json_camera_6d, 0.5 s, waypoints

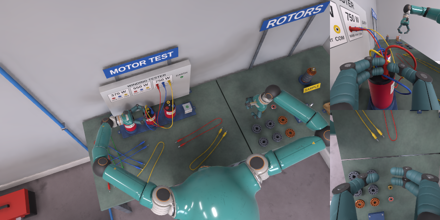R 479 5 1471, -17 39 91, -31 -89 33, 22, tips 0 -20 129, 12 19 130, -12 19 131. L -106 13 1519, 95 -28 16, 32 88 -37, 4, tips 0 12 130, 12 -8 130, -12 -9 131. Base. Camera 1548, -5 -43 -90
{"right": {"position": [0.479, 0.005, 1.471], "rotation": [-0.937, 0.223, -0.268, -0.307, -0.893, 0.330], "gripper": 0.022, "thumb": [0.000, -0.020, 0.129], "index": [0.012, 0.019, 0.130], "middle": [-0.012, 0.019, 0.131]}, "left": {"position": [-0.106, 0.013, 1.519], "rotation": [0.038, -0.397, -0.917, 0.316, 0.875, -0.366], "gripper": 0.004, "thumb": [0.000, 0.012, 0.130], "index": [0.012, -0.008, 0.130], "middle": [-0.012, -0.009, 0.131]}, "base": [0.000, 0.000, 0.000]}

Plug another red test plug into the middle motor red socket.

{"right": {"position": [0.479, 0.005, 1.471], "rotation": [-0.937, 0.223, -0.268, -0.307, -0.892, 0.331], "gripper": 0.022, "thumb": [0.000, -0.020, 0.129], "index": [0.012, 0.019, 0.130], "middle": [-0.012, 0.019, 0.130]}, "left": {"position": [-0.106, 0.018, 1.529], "rotation": [0.040, -0.401, -0.915, 0.316, 0.874, -0.369], "gripper": 0.000, "thumb": [0.000, -0.003, 0.120], "index": [0.012, 0.003, 0.123], "middle": [-0.012, 0.005, 0.123]}, "base": [0.000, 0.000, 0.000]}
